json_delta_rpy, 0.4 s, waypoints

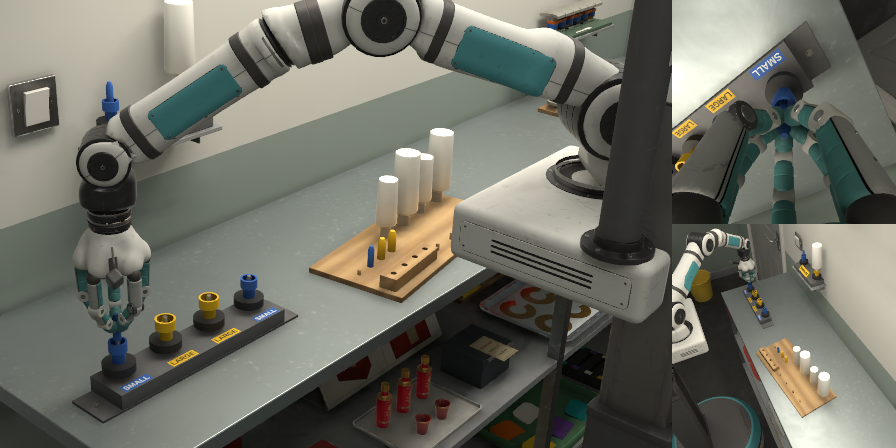R 533 499 120, 0 0 -100, 100 0 0, 5, tips 0 -11 146, 11 -4 146, 6 9 147, -6 8 146, -10 -3 147. Base. Camera -489 1265 865, 57 -70 -42, -76 -64 4

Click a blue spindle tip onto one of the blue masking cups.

{"arm": {"position": {"x": -0.4, "y": 0.1, "z": -4.4}, "grip": 0.10, "thumb": {"thumb_x": 0.0, "thumb_y": 19.7, "thumb_z": -12.9}, "index": {"index_x": -27.8, "index_y": 8.7, "index_z": -21.9}, "middle": {"middle_x": -18.3, "middle_y": -25.0, "middle_z": -23.4}, "ring": {"ring_x": 17.7, "ring_y": -23.8, "ring_z": -21.7}, "little": {"little_x": 28.1, "little_y": 10.7, "little_z": -22.0}}}
